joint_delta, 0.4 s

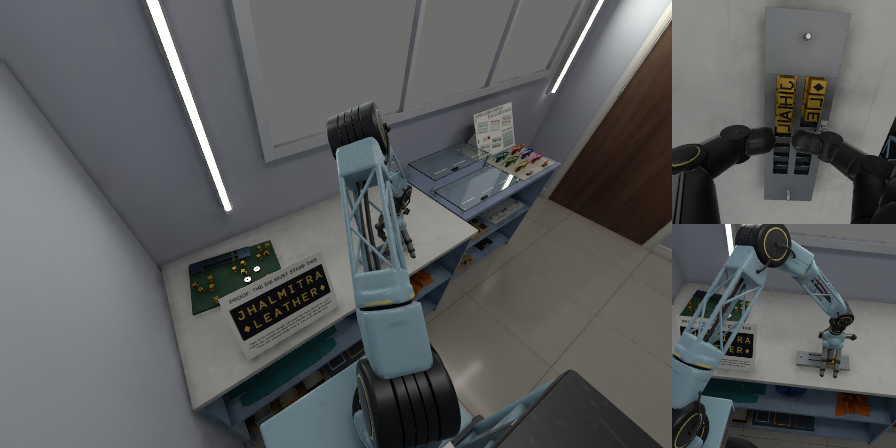R joints 20 55 -30 98 40 39 106, 581 -451 852, -1 1 -100, -100 -5 1, 15, tips 0 -21 158, 30 122 159, 0 17 160, -30 122 159. Torso joints 574. Base. Camera 11 160 1730, 62 -37 -69, -52 -86 0

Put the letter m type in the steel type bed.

R462465549519427478350501t500500500i500502499m500500500r500502498 B500500500
